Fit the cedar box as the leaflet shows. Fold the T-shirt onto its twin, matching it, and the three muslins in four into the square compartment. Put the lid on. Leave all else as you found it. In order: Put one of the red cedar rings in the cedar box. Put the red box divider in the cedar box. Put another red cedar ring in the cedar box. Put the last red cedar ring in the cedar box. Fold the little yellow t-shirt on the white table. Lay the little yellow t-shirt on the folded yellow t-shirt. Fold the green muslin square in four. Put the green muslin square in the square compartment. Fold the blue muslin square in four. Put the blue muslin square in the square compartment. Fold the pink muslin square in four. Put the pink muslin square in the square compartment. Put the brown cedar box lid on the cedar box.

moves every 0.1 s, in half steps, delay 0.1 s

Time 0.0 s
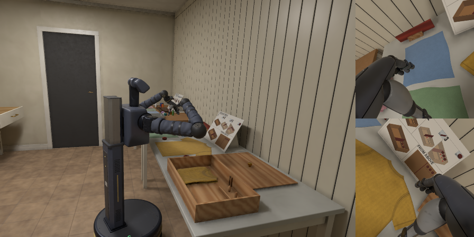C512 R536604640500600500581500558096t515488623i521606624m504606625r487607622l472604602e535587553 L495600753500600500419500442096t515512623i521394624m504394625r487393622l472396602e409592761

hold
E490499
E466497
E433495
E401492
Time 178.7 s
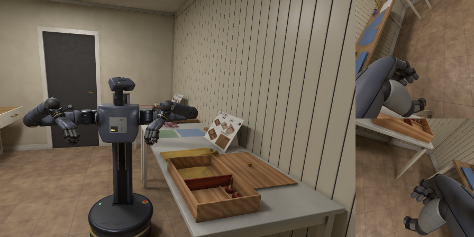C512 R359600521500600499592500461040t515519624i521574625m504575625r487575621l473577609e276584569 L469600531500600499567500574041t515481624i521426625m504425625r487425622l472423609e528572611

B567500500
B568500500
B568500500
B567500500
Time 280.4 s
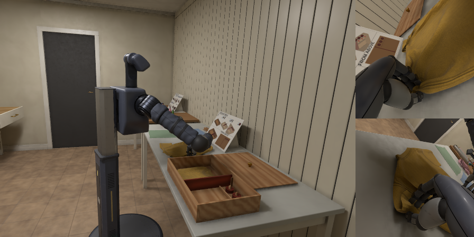C512 R530651609491598518432481571011t515531624i521557626m504557626r487555622l472560609e532593511 L537651704529596494436524573005t515465625i521445626m504445626r488442622l472439609e446586689

R498504503508500510500t500505500i500494500m500494500r500494500l500495500 L504502498491500492500t500494499i500508498m500506499r500505500l500506500
R499504502507500507500t500505500i500494499m500494499r500494499l500495500 Lt500493500i500508498m500506500r500506500l501506500
Rt501506500i500493499m500494499l500495500 Lt500495499i500505498m500503499r500506500l501507500
Rt501507499i500494498m500495499r500497500l500495500 Lt502482494i498511496m500505497r500506500l500506500
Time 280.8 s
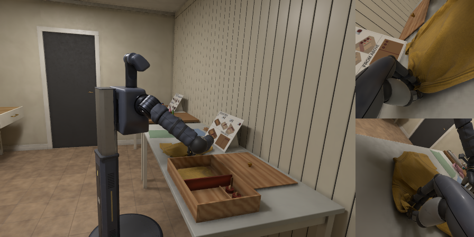C512 R529651609487596523433474570001t514535625i521552626m504551626r487548621l472553609e531595511 L537651703533594490437529572000t514464626i522448626m504450626r487449622l472447610e447587688

Rt501505499i500496499m500498499l500495500 Lt504468485i497519492m501509495
Rt502518494i499491497m501494497 Lt506459477i497525488m501512493
Rt504531487i498484493m501491495 Lt506460478
R498504499t505540479i497478489m501488493
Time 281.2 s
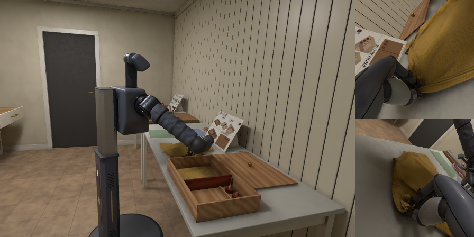C512 R530651609487597523433474570000t515536625i521551626m504550626r487547622l472549609e531595511 L537651703533594490437529572000t515462625i521448626m506450626r487453622l472451610e447587688

Ri497478489e503496499
Rt505540479m500487493
hold
hold
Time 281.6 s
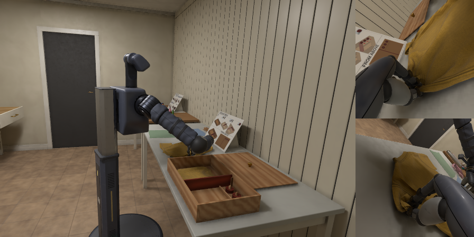C512 R529651609487596523433474570000t516537625i522551626m508551626r487547622l472548609e532594511 L537651703533594490437529572000t515462625i521448626m507450626r487453622l472451610e447587688

R499498502501502503500 L503498499500498500500
R498492503 L504492498498498499500
R495484504503502502500 L505488496499496497500t505463481i497523489m498511494
R494478506505504503500 L507482493499494494500t503470487i498519492m498509496e478498519
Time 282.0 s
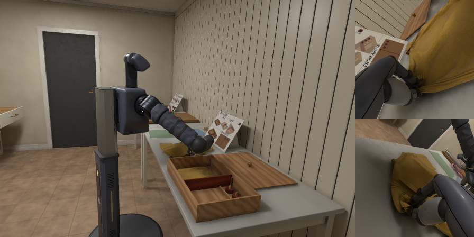C512 R529650610485596524434472570000t515537625i522551626m507551627r487547622l472548609e532594510 L538650703534594491436530570000t515462625i522448626m507450626r487453622l472451610e445587689

R493476507505506503500 L506480494t502478492i498514495m498507497
R493476507505504503500 L506478494499496497500t502479492
R493478507504504505500 L509480494498494496500
R496478507504504505500 L507482493499494494500
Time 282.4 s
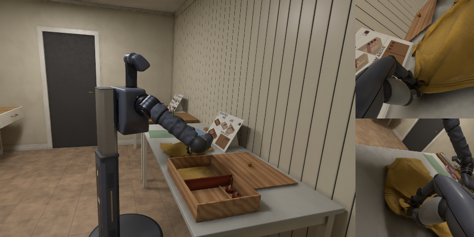C512 R527644612483595528438468572000t515537625i522551626m507551627r487547622l472548609e531593509 L540645702537593491434533567000t514462625i521448626m505450626r487453622l472451610e441586692

R497482505503504502500 L505486496
R495488504 L502490497499498497500
R497494501502502501500 L502494497
R500498500
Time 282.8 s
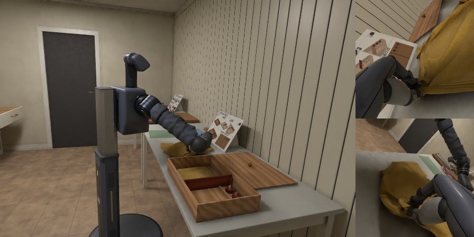C512 R526641613483594530440466572000t515537625i522551626m507551627r487547622l472548609e531593508 L541643701539592492433534566000t514462625i521448626m505450626r487453622l472451610e439586694

hold
hold
hold
R497496505 L502498497500498500500
R493492510502502501500 L506496492498496499500
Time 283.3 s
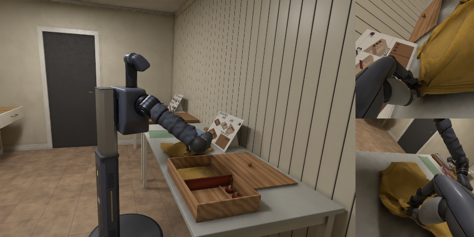C512 R526641613483594530440466572000t515537625i522551626m507551627r487547622l472548609e531593508 L541643701539592492433534566000t514462625i521448626m505450626r487453622l472451610e438586694

R491486513503504502500 L508492488499494497500
R487484516503504502500 L510490485499494494500
R485482519503504502500 L511490483499494494500
R487482520502504504500 L512490482498492496500
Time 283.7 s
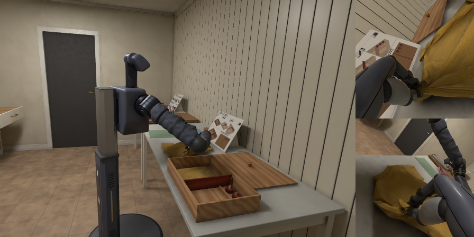C512 R524638616482593532442463573000t515537625i522551626m507551627r487547622l472548609e531593509 L543641698542591493431537563000t514462625i521448626m505450626r487453622l472451610e437587694

R488484521503504502500 L512490482498492496500
R486488522505504503500e503500509 L512494482499494494500
R483496522505504503500 L512498482499494494500
R482500524503504502500 L512500482498494496500
